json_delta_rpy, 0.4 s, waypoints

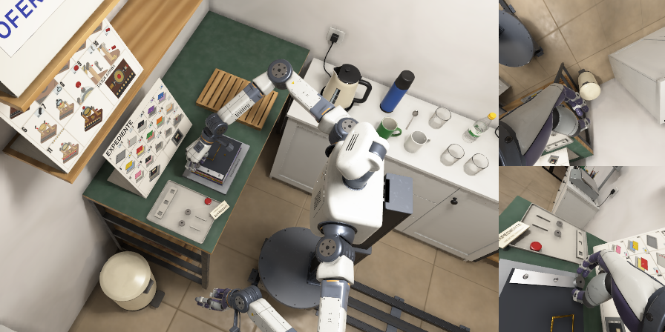R 603 -151 91, 4 1 -100, 58 81 3, 32, tips 15 23 125, 23 70 125, 6 71 125, -10 40 66, -21 40 59. L 463 403 160, 95 -3 -31, 31 1 95, 10, tips 15 -34 124, 24 -59 125, 7 -60 125, -10 -40 66, -21 -39 59. Camera 398 645 1703, -1 -46 -89, -98 -17 10

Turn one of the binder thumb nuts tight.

{"right": {"position": {"x": 0.1, "y": -1.2, "z": -0.6}, "rotation": {"roll": -0.1, "pitch": 0.1, "yaw": 29.1}, "thumb": {"thumb_x": 0.1, "thumb_y": 0.1, "thumb_z": 0.0}, "index": {"index_x": 0.0, "index_y": 0.7, "index_z": 0.4}, "middle": {"middle_x": 0.0, "middle_y": -0.1, "middle_z": -0.1}, "ring": {"ring_x": 0.0, "ring_y": 0.0, "ring_z": -0.7}, "little": {"little_x": 0.2, "little_y": -0.1, "little_z": -0.7}}, "left": {"position": {"x": -0.1, "y": -0.5, "z": -0.2}, "index": {"index_x": 0.0, "index_y": 0.2, "index_z": -0.1}, "middle": {"middle_x": -0.2, "middle_y": -0.8, "middle_z": 0.1}, "ring": {"ring_x": -0.1, "ring_y": 0.1, "ring_z": -0.2}, "little": {"little_x": 0.3, "little_y": 0.0, "little_z": 0.1}}}
